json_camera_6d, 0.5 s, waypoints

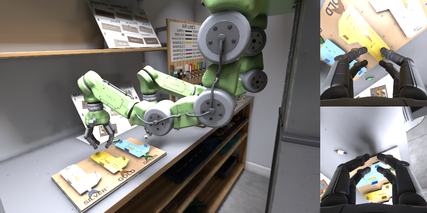R -35 115 824, 6 96 29, 44 23 -87, 15, tips 18 -16 146, 18 16 147, -18 15 146, -18 -15 147. L -241 154 736, 6 96 29, -100 8 -5, 29, tips 18 22 146, 18 -22 147, -18 -22 147, -18 22 147. Base. Camera 439, -6 -95 -29
{"right": {"position": [-0.035, 0.115, 0.824], "rotation": [0.898, -0.181, 0.402, 0.436, 0.232, -0.869], "gripper": 0.015, "thumb": [0.018, -0.016, 0.146], "index": [0.018, 0.016, 0.147], "middle": [-0.018, 0.015, 0.146], "ring": [-0.018, -0.015, 0.147]}, "left": {"position": [-0.241, 0.154, 0.736], "rotation": [0.070, 0.283, -0.957, -0.995, 0.082, -0.048], "gripper": 0.029, "thumb": [0.018, 0.022, 0.146], "index": [0.018, -0.022, 0.147], "middle": [-0.018, -0.022, 0.147], "ring": [-0.018, 0.022, 0.147]}, "base": [0.000, 0.000, 0.000]}

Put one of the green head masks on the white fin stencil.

{"right": {"position": [-0.037, 0.115, 0.821], "rotation": [0.897, -0.183, 0.401, 0.436, 0.234, -0.869], "gripper": 0.016, "thumb": [0.018, -0.016, 0.146], "index": [0.018, 0.016, 0.146], "middle": [-0.018, 0.015, 0.146], "ring": [-0.018, -0.015, 0.147]}, "left": {"position": [-0.243, 0.155, 0.734], "rotation": [0.070, 0.286, -0.956, -0.995, 0.084, -0.048], "gripper": 0.029, "thumb": [0.018, 0.022, 0.146], "index": [0.018, -0.023, 0.147], "middle": [-0.018, -0.022, 0.147], "ring": [-0.018, 0.022, 0.147]}, "base": [0.001, -0.017, -0.022]}
